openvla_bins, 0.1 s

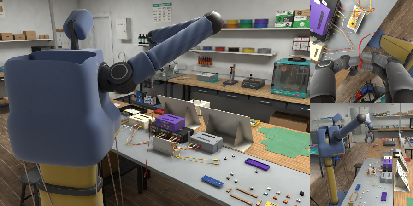R -41 -108 1710, -16 96 22, -21 18 -96, 2, tips 0 -15 159, 15 6 161, -15 13 161. Base. Camera 890, -1 -95 -30

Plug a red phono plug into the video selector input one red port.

125 123 130 129 140 128 0 128 128 128 128 128 128 128 128 128 128 128 128
